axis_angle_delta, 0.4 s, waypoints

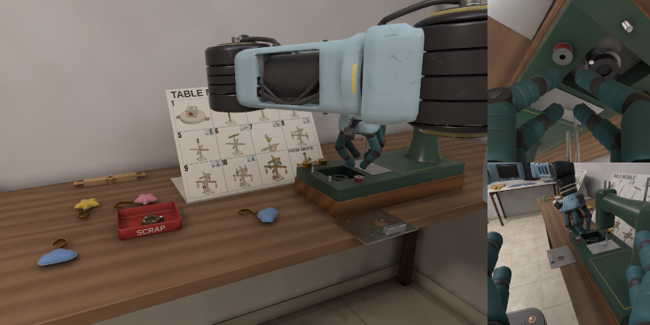R 368 -337 265, 19 98 -7, 98 -20 -9, 112, tips 19 -66 131, 19 66 131, -19 66 131, -19 -66 131. L 477 19 120, 21 -24 -95, 78 63 1, 10, tips 18 13 131, 19 -13 130, -19 -12 130, -19 12 130. Camera -162 516 370, 90 -31 -31, -33 -94 -2

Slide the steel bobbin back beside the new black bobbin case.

right position: 0.1 0.0 0.0; rotation: -0.85 -0.40 -0.35 0.1
left position: -0.5 -0.1 0.1; rotation: -0.53 -0.12 0.84 3.3; gripper: 1.3; thumb: 0.0 0.1 0.0; index: 0.0 -0.2 0.1; middle: 0.0 -0.2 0.1; ring: 0.0 0.2 0.1
